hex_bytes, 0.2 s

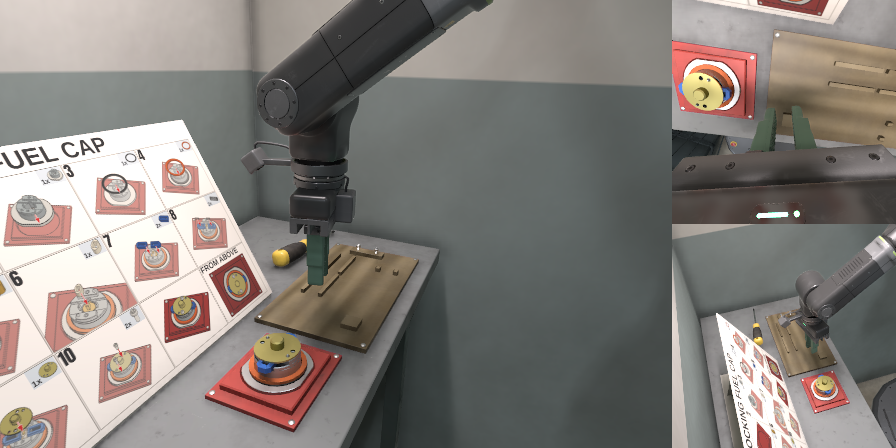R -18 262 513, 0 100 -1, 18 1 98, 18. Base. Camera 344, 1 35 94, 100 -2 0

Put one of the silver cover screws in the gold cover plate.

77EA388057EA7FB7E6DCB800800800
